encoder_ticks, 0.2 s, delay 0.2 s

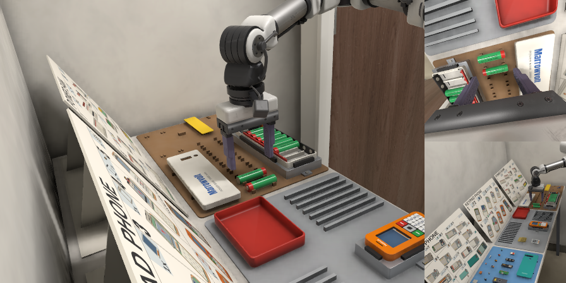R joints 77 99 -97 126 -86 79 114, 616 -98 54, -1 0 -100, 91 41 -1, 77. Torso joints 614. Base. Camera 670 556 405, 3 -90 -43, -99 2 -10
2921,3176,944,3482,1064,2951,3349,77,614,0,0,2048

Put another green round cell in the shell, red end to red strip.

2921,3173,940,3482,1058,2948,3344,77,614,0,0,2048
